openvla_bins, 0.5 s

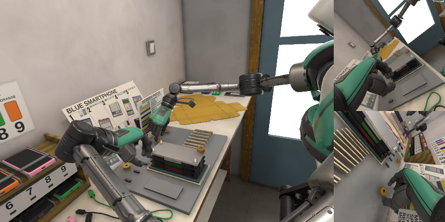R -34 114 896, -16 85 50, -48 38 -79, 22, tips 15 21 124, 15 72 125, 7 44 74, -10 40 66, -21 39 60. L -67 132 555, 25 73 64, -43 67 -60, 17, tips 15 -31 125, 23 -63 125, 6 -63 125, -10 -41 66, -21 -39 59. Base. Camera 494, -9 -92 -38

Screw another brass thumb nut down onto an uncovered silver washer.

129 140 133 128 128 128 59 128 128 128 128 128 128 128 128 128 128 128 128 128 128 128 128 128 128 128 128 128 45 128 128 128 128 128 128 128 128 128 128 128 128 128 128 128 128 128 128
